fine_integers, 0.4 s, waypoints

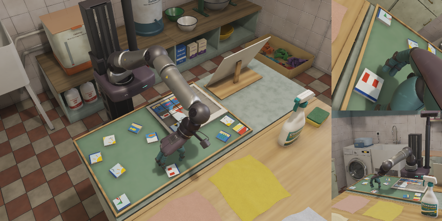R 697 -112 55, -1 -2 -100, -21 -98 3, 58, tips 15 10 125, 24 83 126, 6 83 126, -10 40 66, -22 40 59. Base. Camera 1216 -446 950, -60 37 -70, 57 82 -5
69741,-11232,5462,31000,-3279,-188,5789,1484,1028,12464,2415,8287,12571,648,8346,12558,-974,4045,6599,-2151,3954,5918,0,0,0

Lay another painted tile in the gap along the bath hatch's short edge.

70941,-12206,4520,30993,-3417,-71,5775,1469,1040,12465,2417,8268,12570,656,8422,12561,-980,4020,6554,-2128,3951,5859,-11,-6,0
